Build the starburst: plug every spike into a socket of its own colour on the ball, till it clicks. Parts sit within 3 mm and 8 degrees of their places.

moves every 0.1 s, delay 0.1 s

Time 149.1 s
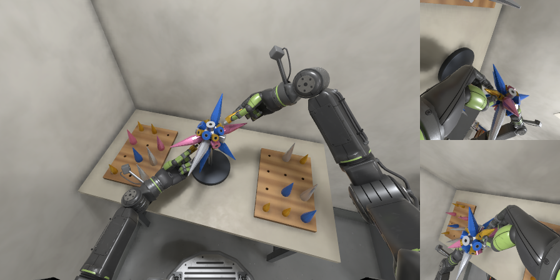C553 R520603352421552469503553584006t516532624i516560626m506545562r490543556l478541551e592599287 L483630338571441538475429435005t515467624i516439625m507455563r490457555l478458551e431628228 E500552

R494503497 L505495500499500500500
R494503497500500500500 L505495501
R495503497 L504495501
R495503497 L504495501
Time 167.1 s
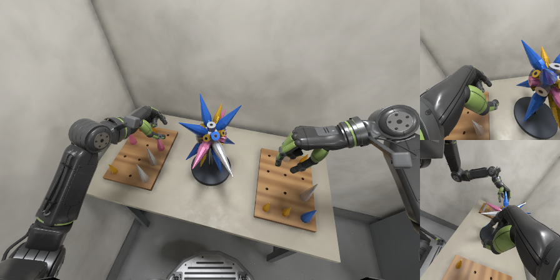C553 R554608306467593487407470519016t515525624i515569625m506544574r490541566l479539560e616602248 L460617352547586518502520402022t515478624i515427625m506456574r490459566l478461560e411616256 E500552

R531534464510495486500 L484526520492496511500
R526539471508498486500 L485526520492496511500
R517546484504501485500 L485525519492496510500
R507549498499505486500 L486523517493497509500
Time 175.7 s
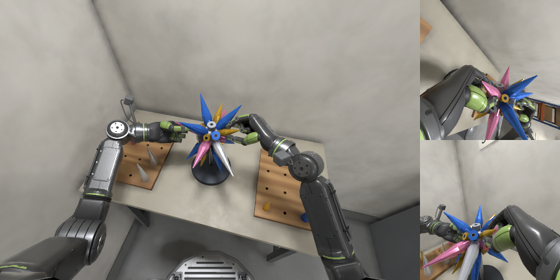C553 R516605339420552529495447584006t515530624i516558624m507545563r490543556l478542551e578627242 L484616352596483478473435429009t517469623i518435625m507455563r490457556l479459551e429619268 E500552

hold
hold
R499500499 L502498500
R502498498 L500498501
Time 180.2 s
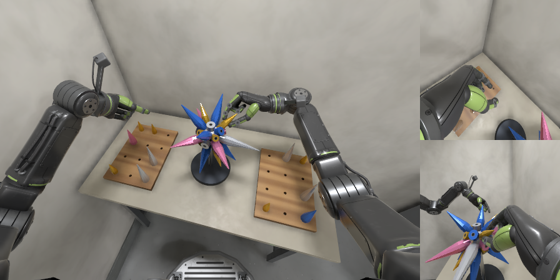C553 R515605351427552456432447550006t516530624i516557624m507545562r490543556l478542551e578603290 L443608365563572529568468434016t515475624i515432626m506456574r490460566l479461560e398598272 E500552

L494547530493507526500
L496548530494507526500
Rt499532487 L497546529494506525500
L497543526495506523500
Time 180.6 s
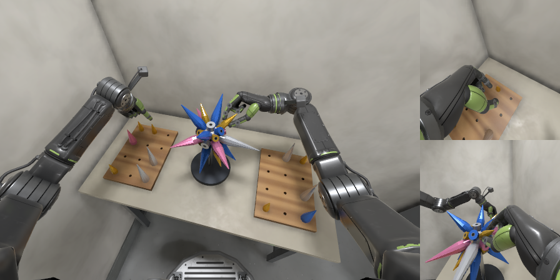C553 R515605351427552456432447550006t516530624i516557624m507545562r490543556l478542551e578603290 L438631380528595512569489428016t515475625i515431625m506456574r490460566l479461560e412595288 E500552

L498532519496505517500
L499521511498503511500
L500510505500501506500
hold
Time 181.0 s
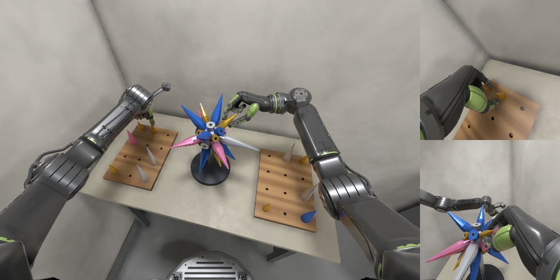C553 R515605351427552456432447550006t516530624i516557624m507545562r490543556l478542551e578603290 L435644387506600504566499424016t515475625i515431625m506456574r490460566l479461560e421593294 E500552

L501500499
hold
hold
hold
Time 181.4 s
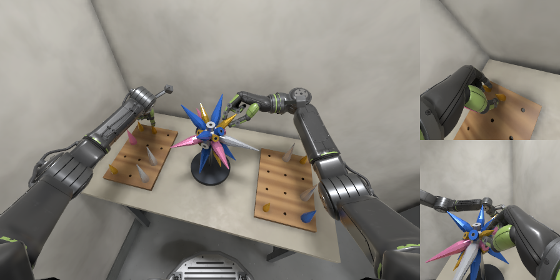C553 R515605351427552456432447550006t516530624i516557624m507545562r490543556l478542551e578603290 L435644387505600505566500425016t515475625i515431625m506456574r490460566l479461560e421593294 E500552

hold
L501500500
hold
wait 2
L499506499
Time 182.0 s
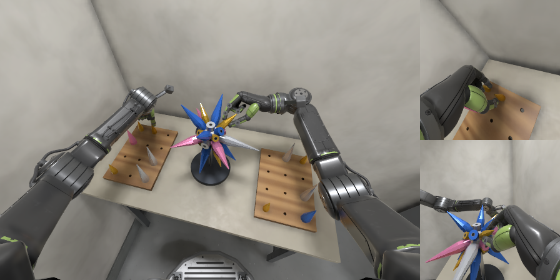C553 R515605351427552456432447550006t516530624i516557624m507545562r490543556l478542551e578603290 L436644387505600505566500425016t515475625i515431625m506456574r490460566l479461560e421593294 E500552

L498514498
L499521498
L499523499t500494500i500505500
L500520499
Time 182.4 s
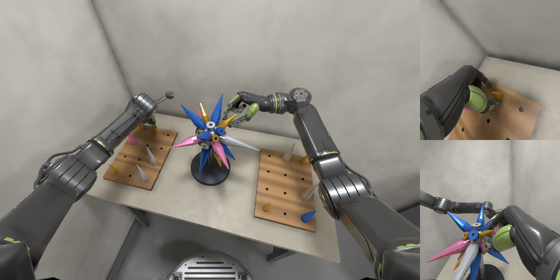C553 R515605351427552456432447550006t516530624i516557624m507545562r490543556l478542551e578603290 L435653387505600505566500425015t515474625i515432626m506456574r490460566l479461560e424596293 E500552

L500514498t500494500i500505500
L500506499t500495500i501506500
L500501499t500495500i501506500
Lt500499500i500502500
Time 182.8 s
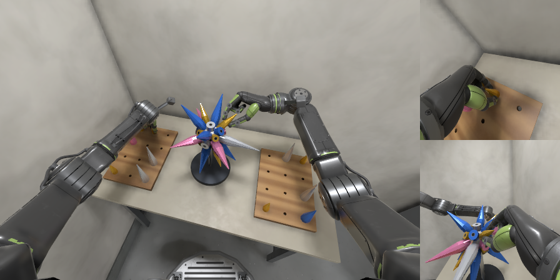C553 R515605351427552456432447550006t516530624i516557624m507545562r490543556l478542551e578603290 L435657387505600505566500425006t515468625i516438626m506456574r490460566l479461560e425597293 E500552

Lt500495498i500505498m500500499r500500499l500500499
Lt501490496i501510496m500500497r500500497l500500497
Lt501486495i502513495l501500497
L499497499t501487496i502512496m500500497r500500497
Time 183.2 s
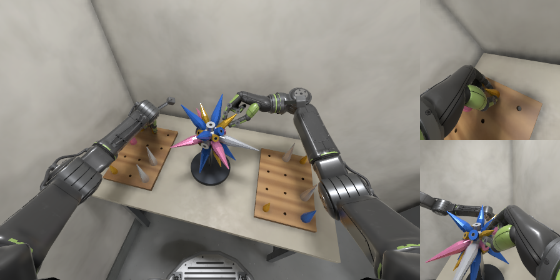C553 R515605351427552456432447550006t516530624i516557624m507545562r490543556l478542551e578603290 L435657387505600505566500425005t515468624i516440625m506456572r490460564l479461557e425597293 E500552

L499490500m500500497r500500497l501499497e496494503
L500480500m500500497r500500497
L500465500m500500497r500500497
L500454499m500500497r500500497l500500498
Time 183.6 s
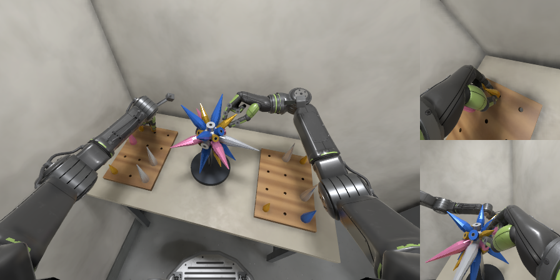C553 R515605351427552456432447550006t516530624i516557624m507545562r490543556l478542551e578603290 L435651387505600505566500425005t515468624i516440625m506456569r490460561l479460555e423595293 E500552

L499444499
L500442497499500497500m500500497r500499497l500500498
L503449492500498488500e484487501
L506460485500496480500m500500497l500499499
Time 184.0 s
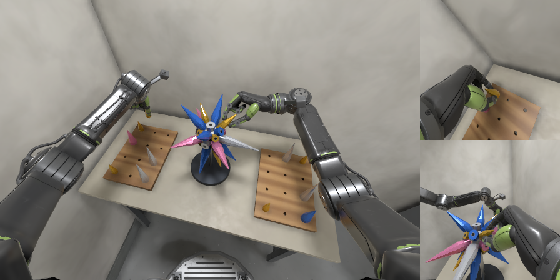C553 R515605351427552456432447550006t516530624i516557624m507545562r490543556l478542551e578603290 L436627386509599505566498425005t515468624i516440625m506456566r490460558l479460552e417590294 E500552

L507470481500495476500
L508476480500495473500m500499498r499499499l500499499
Rt498532486 L509479479500495473500
L509480480500495473500
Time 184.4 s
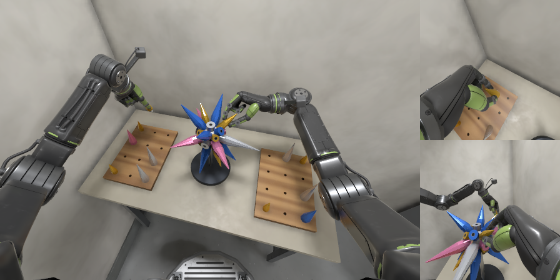C553 R515605351427552456432447550006t516530624i516557624m507545562r490543556l478542551e578603290 L441614378544589509566474430005t515468624i516440625m507455563r490459557l478459551e409590290 E500552

L509480480500495473500r500498499l500499500
L509481480500495473500
L510483479500495474500e492515480
L511486479500495474500
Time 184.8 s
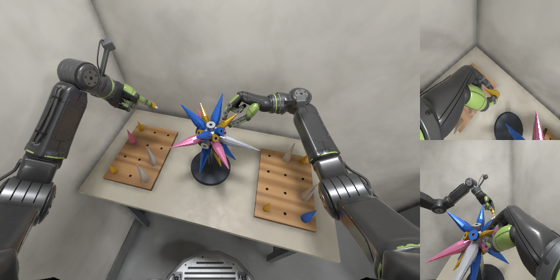C553 R515605351427552456432447550006t515530624i516557624m507545562r490543556l478542551e578603290 L447604369578561515554447434005t515468624i516440625m507455563r490457556l478458551e404598279 E500552

L513494479500496473500
L516504478501496473500
L519515476501495474500
L521524475500495474500
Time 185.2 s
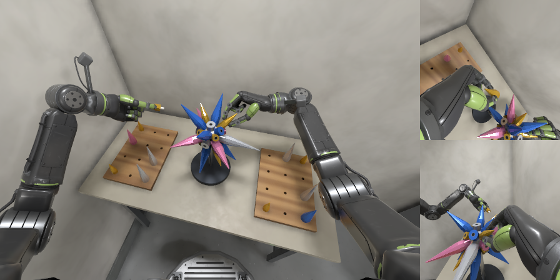C553 R515605351427552456432447550006t515530624i516557624m507545562r490543556l478542551e578603290 L455604359594525522533431436005t515468624i516440625m507455563r490457556l478458551e407610265 E500552

L523529475500495473500
L524531475501495473500
L524532475501495474500
L524532475501495474500
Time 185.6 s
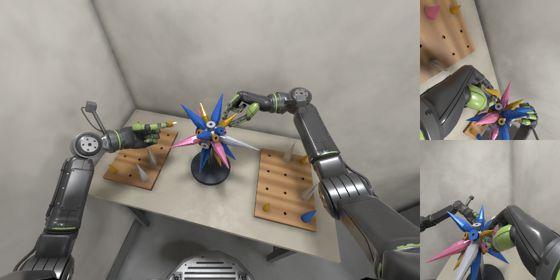C553 R515605351427552456432447550006t515530624i516557624m507545562r490543556l478542551e578603290 L466616349594485529508423437005t515468624i516440625m507455563r490457556l478458551e420624244 E500552

L525532475501495474500e537514459
L525530475501495474500e528507465
L523527478500495476500e522504473
L521523482500496480500e521503482
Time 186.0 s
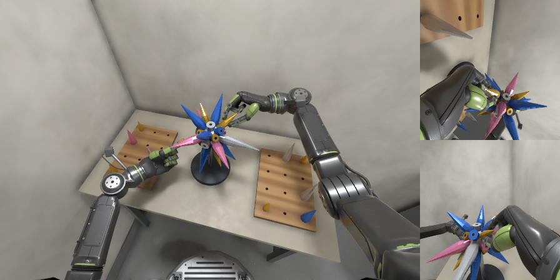C553 R515605352427552456432447551006t515530624i516557624m507545562r490543556l478542551e577603290 L475627340582454535485425435005t515468624i516440625m507455563r490457556l478458551e432628232 E500552

L518512488501498486500e517502491
L515503495500499492500e511501497
Le504500499
L502499499
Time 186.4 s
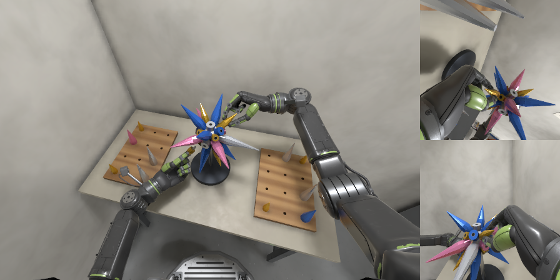C553 R515605352427552456432447551006t515530624i516557624m507545562r490543556l478542551e577603290 L482632337571440538474429435005t515468624i516440625m507455563r490457556l478458551e439629227 E500552

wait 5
L499499500
hold
hold
L499499499
hold
L501497500
L504494501e495500502
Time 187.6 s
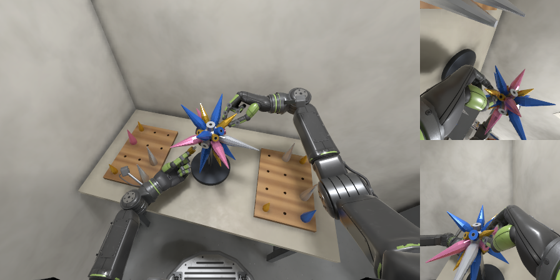C553 R515605352427552456432447551006t515530624i516557624m507545562r490543556l478542551e577603290 L482632337571440537474429435005t515468624i516440625m507455563r490457556l478458551e439629227 E500552

L506493502501500500500e492500503
L505494502t502487496e492499504
L505495502e493499504
L505495502e494499503
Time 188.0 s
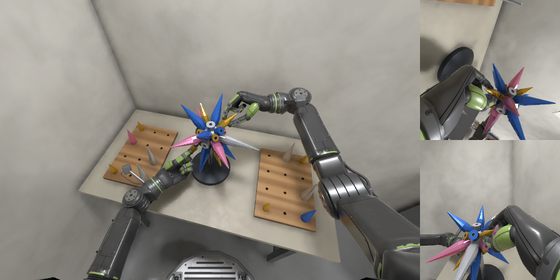C553 R515605352427552456432447551006t515530624i516557624m507545562r490543556l478542551e577603291 L484629338571440537474429434005t515468624i516440625m507455563r490457556l478458551e436629228 E500552

L505495501e494499503
L504495501e494499503
L503497501e495500503
L501498500
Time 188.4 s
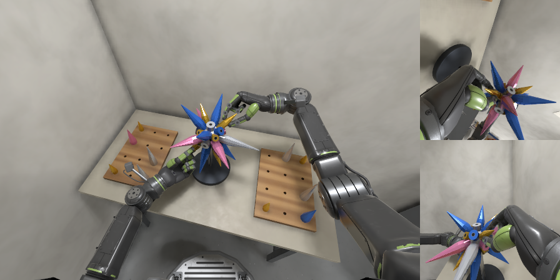C553 R515605352427552456432447551006t515530624i516557624m507545562r490543556l478542551e577603290 L486628339571440537474429434005t516467624i516440625m507455563r490457556l478458551e434628229 E500552

hold
L500499499
hold
R499499501 L501498500t502479493i503519493m500500501r500500501
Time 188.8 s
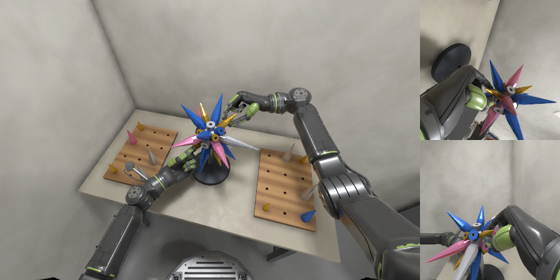C553 R515605352427552456432447551006t515530624i516557624m507545562r490543556l478542551e577603290 L486627339571440537474429434005t516467624i516440625m507455563r490457556l478458551e433628230 E500552

R498499501 L503497501t504471488i505527488e496499503
R496501500 L505495502t504470487i506528487e494498505
R493503498 L507493503m500500499r500500499e494499506
R490505496 L509491503e496499507
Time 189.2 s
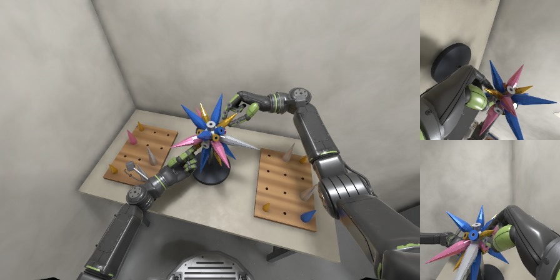C553 R515605352427552456432447551006t515530624i516557624m507545562r490543556l478542551e577603290 L487627339571440537475429434004t516467624i516440625m507455564r490457557l478458551e431628231 E500552

R488507495 L511489503t503470487
R487509494t504532487 L512489504
R487509494 L512488504
R490507495 L509490503
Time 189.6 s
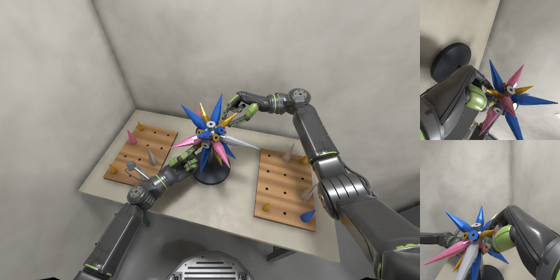C553 R515606352426552457432447551007t516529624i516556624m507545562r490543556l478542551e577604291 L487627339571441538475428435005t515468624i516441625m507455563r490457556l478458551e430628231 E500552

R495503497 L504494501
R497501498 L502496500
L502496500
R497501497
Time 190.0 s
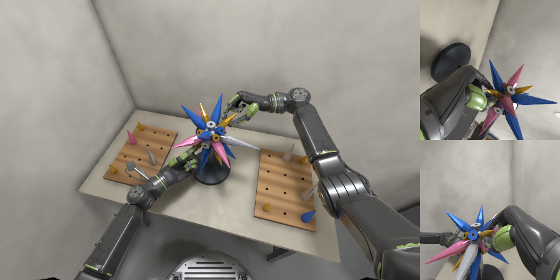C553 R515605352427552456432447550006t516529624i516556624m507545562r490543556l478542551e577603290 L487627339571440537475429434005t515467624i516441625m507455563r490457556l478458551e430628230 E500552

hold
hold
R499499499 L500498499
R501497500 L497500498
R503496500 L496501498
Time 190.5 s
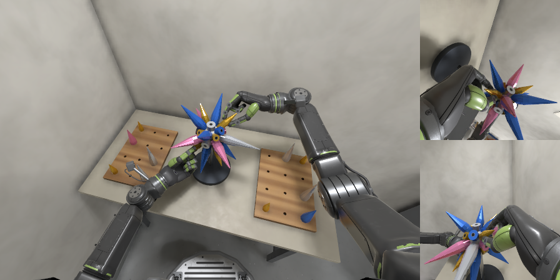C553 R515605352427552456432447550006t516529624i516557624m507545562r490543556l478542551e577603290 L487627338571440537474429434004t515467624i516440625m507455563r490457556l478458551e431628230 E500552

R504495501 L495502498t503471487i506529486
hold
hold
R504494501t502524492i504480491 L494503497t502478492i504523491
R506493502t500508498i501493498 L492505496t500492498i501508498
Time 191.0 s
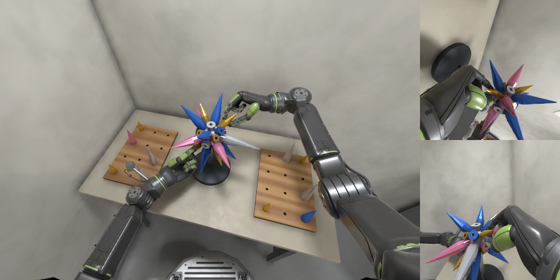C553 R516605352427552456432447550006t516530624i516557624m507545562r490543556l478542551e577603290 L487627338571440536474429434004t515466624i516440625m507455563r490457556l478458551e431628230 E500552

R508491503t500499500i500501500 L488508495t500502500i499499500
R510490504t500496500i500504500 L486510493500500501500t500504500i499496500
R514489505t501495500i500506500 L484512488502503504500t500507500i499494500
R519487503500501499500t500496500m500500501r500500501l500500501 L485513484504507509500m500500502r500501502l500501501
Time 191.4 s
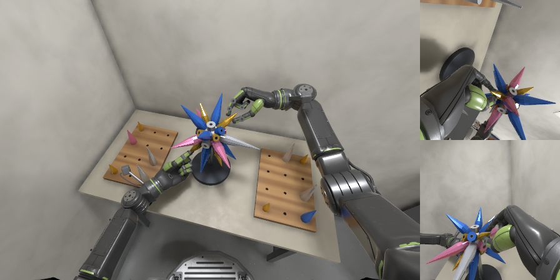C553 R520602354427552456432447551010t516527624i516560624m507545562r490543556l478542551e579601292 L481632335573442535475429434008t515469624i516437625m507455563r490457556l478458551e429627227 E500552

R527487495499504496500t500499500i499504501m500499505r500498504l500498504 L494507483507511515500m500503504r500503503l501502505
R534491484499506493500t499501500i499504501m500499506r500499503l500499503 L505499483509515520500t500502501m500500505r500502506l500501503
R537496475499508492500r500498506l501498505 L512494483509516521500i500499500m500502505r500501504l501502505
R536499469498510491500t500495500i500508500r500499505l500500503 L512494484509516522500t500506501i500494500m500500507l501501504
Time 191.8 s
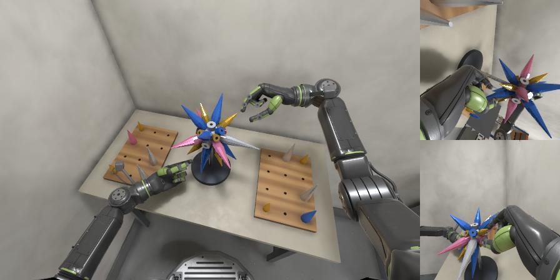C553 R534598349428559462432454557013t515526624i515565625m507544568r490541560l478540554e592602284 L483634327592462513481431431013t515473624i515434625m507456567r490460561l478460555e416623229 E500552

R536501467498511490500i500507500m499500502r500500504l500500503 L509495486509515523500t501507500i500493500r500500502
R535501468499510490500t500495500m499500502r500500502l500500502 L504497488508513523500m499499504r500500502l500500502
R534502468499510490500m499500505r500500502 L498499491507511524500t500503500r500500502l500500502
R534503467498511490500m500500502 L491501493507508526500m500500501r500500502
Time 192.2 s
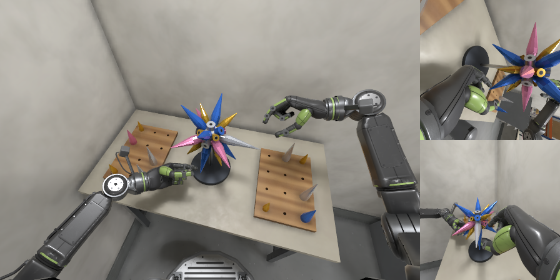C553 R550599335433569473436465569022t515521624i515572625m506544571r490541564l478540558e608603265 L485634321600497491491434426022t515479624i515427625m506456573r490460564l479461559e402615238 E500552

R533505467498511490500m500500502r500500502l501500501 L485502496506506527500m500500501r500500502
R532508467498511489500m500500502 L481504498506504527500r500500502
R531512467498512488500 L479505499506503527500
R529516467498512488500l500499501 L478503500506502527500
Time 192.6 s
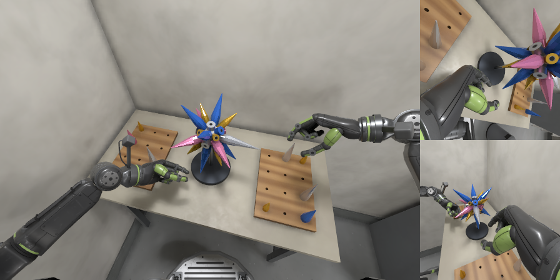C553 R565604322442579482445477580022t515521624i515573625m506543574r490541566l479540559e621597243 L477638320591538486512441420023t515480625i515427625m506457574r490460566l479461560e393607243 E500552

R524522468498512488500 L474498502507500527500
R520528469498513487500 L469493504508497527500
R515533471497513487500 L465487507508493525500
R511536473497513487500 L462481509509490524500
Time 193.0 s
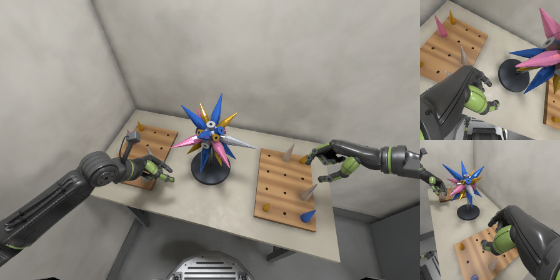C553 R574614311453588490457487589022t515521624i515573625m506543574r490540566l478539560e622595226 L465637322572569493534456417023t515480625i515427625m506457574r490460566l479461560e389602246 E500552

R510536475497513487500 L460479510510489524500
R510536476498513487500 L460479510510489524500
R508532479498511488500 L463483510509489522500
R507526482498509490500 L468489509508491519500
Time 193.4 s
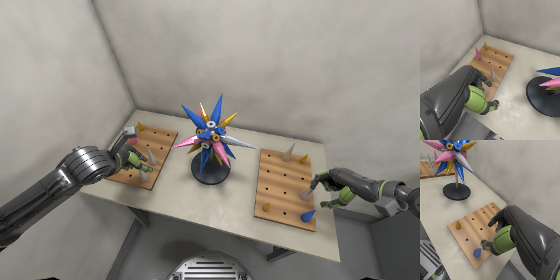C553 R580632299471596495476497597022t515521624i515573625m506543574r490540566l478539560e613598205 L445628327539591517561488422023t515480625i515427625m506457574r490460566l479461560e385597249 E500552

R505518487499506493500 L479502506505495513500
R503512492499504495500 L490513502502498507500
R501506496 L497511500
hold
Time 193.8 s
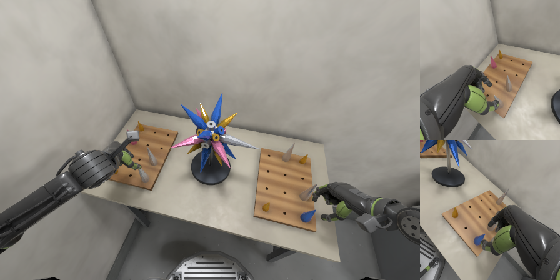C553 R582638296478597496482500598022t515521624i515573625m506543574r490540566l478539560e610598200 L438631329526594522565500424023t515480625i515427625m506457574r490460566l479461560e386598248 E500552

R500500500500500500500
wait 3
R500499501 L500500501
R499500502
R499500501
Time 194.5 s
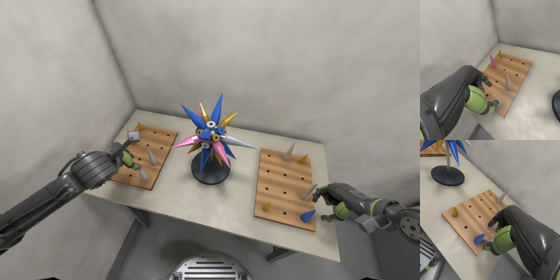C553 R582638296478598496482500598022t515521624i515573625m506543574r490540566l478539560e610599200 L438631329526594522565500424023t515480625i515427625m506457574r490460566l479461560e386598248 E500552

hold
hold
R499506500 L500508500
R499514501 L500518500
R499523501 L500531499
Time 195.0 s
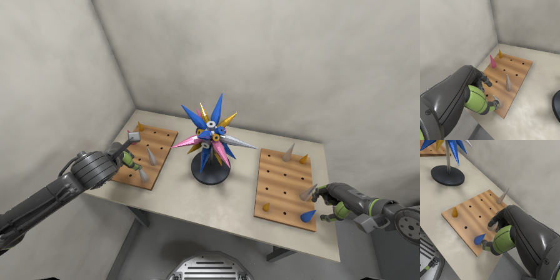C553 R581640296478597496482500598022t515521624i515573625m506543574r490540566l478539560e609599200 L438634329526594522565500424023t515480625i515427625m506457574r490460566l479461560e387599247 E500552

R499530501 L500540499
R499531500 L500542499e506510492
R499527500t500504500i500496500 L500536500t500494500i500505500
R500519500 L500526500
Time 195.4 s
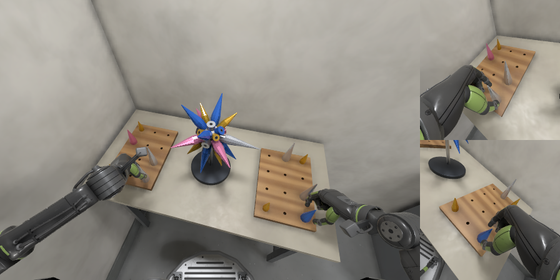C553 R581651296478597496482500598022t515521624i515573625m506543574r490540566l478539560e606602200 L438649329526594522565500424023t515480625i515427625m506457574r490460566l479461560e389603244 E500552

R500512500t500504500i500496500 L500517499t500494500i500505500
R500506500t500504500i500496500 L500508499t500495500i500505500
Ri500496500 Lt500495500i500505500
Rt500503500i500496500 Lt500495500i500505500
